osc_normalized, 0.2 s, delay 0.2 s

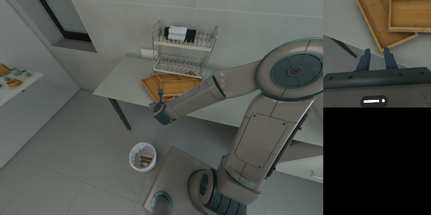R 328 400 886, 58 49 -64, 65 -76 0, 30. Base. Head 29 55. Camera -14 185 1414, 50 28 -82, 48 -88 0

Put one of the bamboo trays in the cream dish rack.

[0.311, -0.204, 0.025, 0.028, -0.034, -0.033, 0.45, 0.000, 0.000, 0.000, 0.000, 0.000]
